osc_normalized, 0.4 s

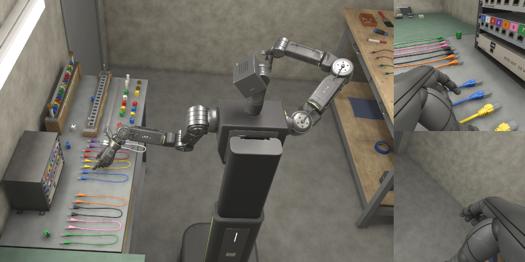R 545 -160 354, 0 0 -100, 100 0 0, 81, tips 13 -10 103, 18 89 104, 3 90 105, -11 90 102, -24 88 86. L 118 671 40, 4 64 -77, 100 -6 0, 36, tips 12 -6 104, 13 -73 106, 5 -37 62, -8 -34 56, -18 -33 50. Base. Camera -1159 343 1588, 70 -7 -71, -2 -100 8

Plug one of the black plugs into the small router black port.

[-0.002, 0.002, 0.001, 0.000, 0.000, 0.000, -1.00, 0.000, 0.000, 0.000, 0.000, 0.000, 0.000, 0.000, 0.000, 0.000, 0.000, 0.000, 0.000, 0.000, 0.000, 0.000, -0.186, 0.061, -0.008, -0.007, 0.000, 0.023, 0.09, 0.000, 0.000, 0.000, 0.000, 0.000, 0.000, 0.000, 0.000, 0.000, 0.000, 0.000, 0.000, 0.000, 0.000, 0.000, 0.000, 0.000, 0.000]
